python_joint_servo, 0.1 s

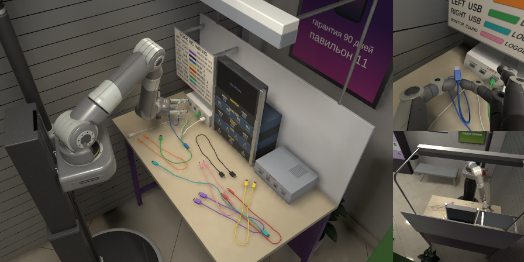R joints -25 63 20 115 16 -64 80, 531 473 120, 60 63 -50, 76 -64 11, 7, tips 0 -17 158, 30 94 176, 0 13 161, -30 95 176. Torso joints 954. Camera 146 -994 1338, 25 68 -69, 94 -35 0
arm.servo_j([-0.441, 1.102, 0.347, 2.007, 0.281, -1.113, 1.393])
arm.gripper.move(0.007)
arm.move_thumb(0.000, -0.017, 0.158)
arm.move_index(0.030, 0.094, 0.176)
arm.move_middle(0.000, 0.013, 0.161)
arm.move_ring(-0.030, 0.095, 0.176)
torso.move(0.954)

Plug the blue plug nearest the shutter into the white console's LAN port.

arm.servo_j([-0.515, 1.103, 0.344, 1.966, 0.523, -1.108, 1.367])
arm.gripper.move(0.000)
arm.move_thumb(0.000, -0.009, 0.153)
arm.move_index(0.030, 0.095, 0.175)
arm.move_middle(0.000, 0.001, 0.154)
torso.move(0.953)
